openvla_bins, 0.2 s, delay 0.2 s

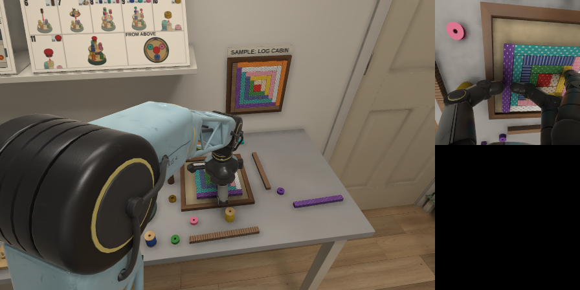R 8 160 843, -3 73 68, -12 -68 72, 10, tips 0 -18 158, 30 115 165, 0 15 161, -30 116 164. Camera 679, 1 -78 -63

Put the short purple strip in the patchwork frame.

128 128 128 128 128 128 18 128 126 129 128 128 128 128 130 129 128 127 129
